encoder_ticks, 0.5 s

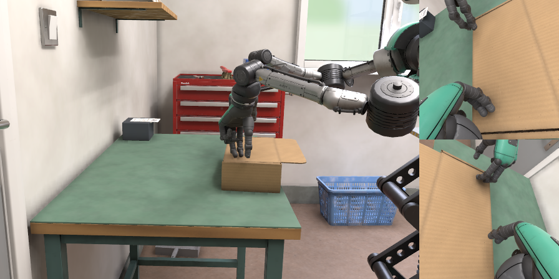R joints 70 33 -53 83 72 -77 -25, 588 -115 918, 1 -14 -99, 47 87 -12, 96, tips 15 -11 123, 24 104 125, 7 106 126, -10 40 66, -21 39 59. L joints 70 31 -54 73 74 -82 -33, 588 145 883, -10 21 -97, -41 88 23, 48, tips 15 -15 124, 23 -77 126, 6 -79 125, -10 -41 66, -22 -39 60. Torso joints 234. Base. Camera 565 1176 1152, 11 -97 -22, -99 -11 2
2844,2427,1442,2990,2868,1174,1764,96,15,-11,123,24,104,125,7,106,126,-10,40,66,-21,39,59,2846,2398,1435,2878,2887,1116,1674,48,15,-15,124,23,-77,126,6,-79,125,-10,-41,66,-22,-39,60,234,0,0,2048

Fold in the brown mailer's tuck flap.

2735,2508,1467,3275,2666,1292,2120,96,15,-12,123,24,106,124,6,106,125,-10,40,67,-21,39,59,2844,2396,1431,2873,2880,1122,1677,53,16,-15,124,24,-87,126,6,-79,125,-10,-41,66,-21,-39,60,234,0,0,2048
